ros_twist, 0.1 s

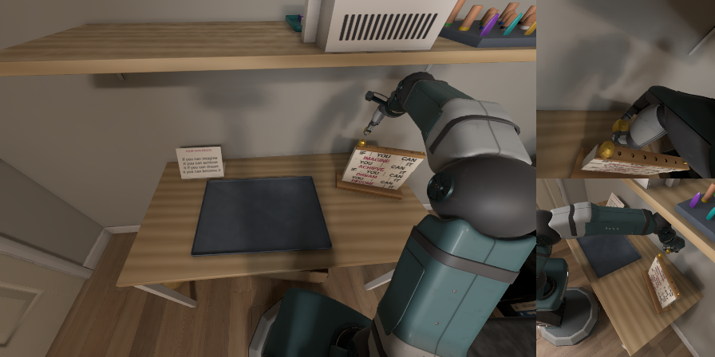R 714 116 1048, 3 21 -98, 99 -14 0, 11, tips 15 28 125, 15 63 126, 6 45 64. Base. Head 26 49. Camera 11 207 1437, 60 28 -75, 43 -90 0

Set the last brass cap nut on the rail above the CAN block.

twist: {linear: {x: 0.042, y: -0.230, z: 0.003}, angular: {x: 0.00, y: 0.01, z: -0.34}}
gripper: {position: 0.000}
thumb: {thumb_x: 0.000, thumb_y: 0.000, thumb_z: 0.000}
index: {index_x: 0.000, index_y: 0.000, index_z: 0.000}
middle: {middle_x: 0.000, middle_y: 0.000, middle_z: 0.000}
cmd_vel: {linear: {x: 0.000, y: 0.000}, angular: {z: 0.00}}
head: {pan: 0.00, tilt: 0.00}
